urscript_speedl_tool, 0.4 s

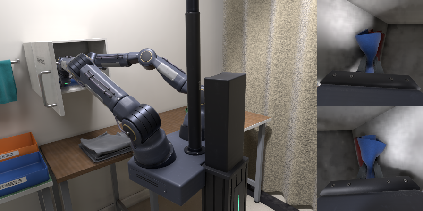R -468 244 1470, -47 56 68, 31 83 -46, 19. L -579 242 1392, -47 56 68, -32 -83 46, 19. Base. Camera 665, -2 28 96, 100 6 0

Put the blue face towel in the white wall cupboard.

speedl(in_tool([0.003, 0.016, -0.005, 0.00, 0.00, 0.00]), a=5) # right
rq_move(215) # right
speedl(in_tool([0.000, -0.016, -0.004, 0.00, 0.00, 0.00]), a=5) # left
rq_move(215) # left
set_base([0.000, 0.000, 0.000])
